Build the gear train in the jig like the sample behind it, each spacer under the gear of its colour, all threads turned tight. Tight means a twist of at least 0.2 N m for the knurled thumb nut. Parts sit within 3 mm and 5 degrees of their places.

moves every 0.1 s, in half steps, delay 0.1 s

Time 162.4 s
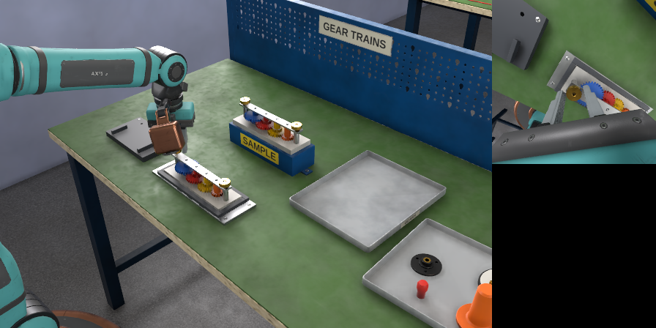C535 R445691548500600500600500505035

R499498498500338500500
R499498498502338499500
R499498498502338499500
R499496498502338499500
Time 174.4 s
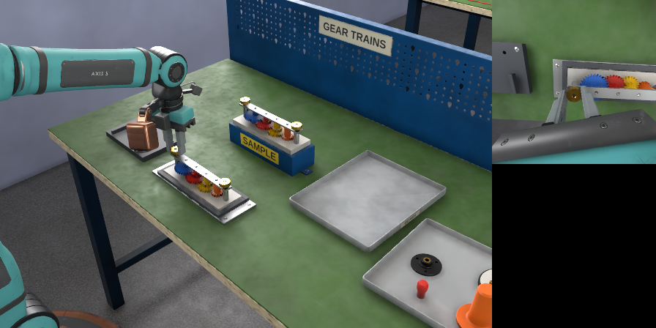C535 R445692548500600500584500446027

R499498498500364500500
R499498498500346500500
R497498500499340498500
R499498498499340498500
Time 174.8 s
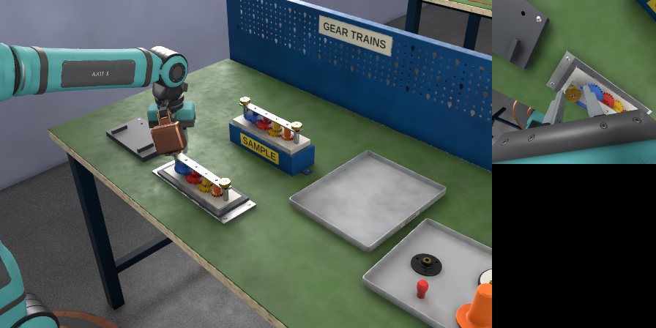C535 R445692548500600500600500508035

R499498498500338497500
R499496498502338499500
R499496498502338499500
R499496498500338500500
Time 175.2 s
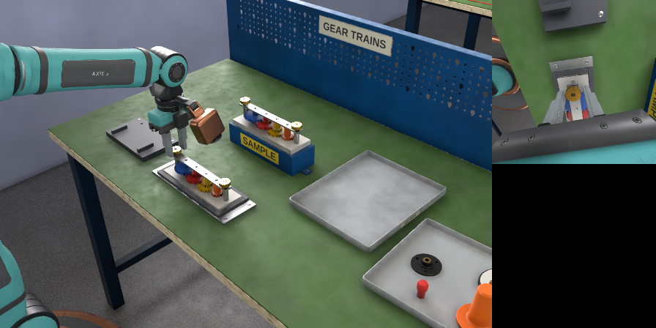C535 R446692548500600500561500579035

R499498498500338500500
R497498500500338500500
R497498500500338500500
R499498498502338499500
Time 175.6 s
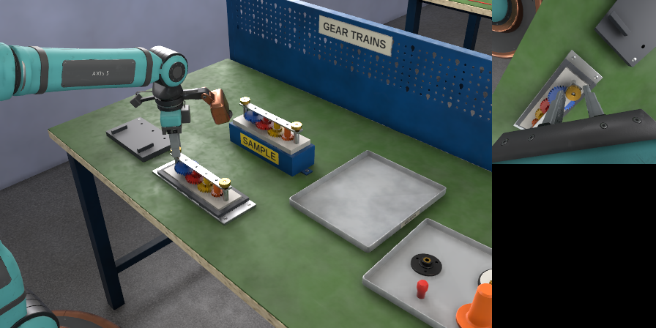C535 R445692548500600500482500598035

R499498498502338499500
R499498498502338499500
R499498498500338500500
R499498498500338500500
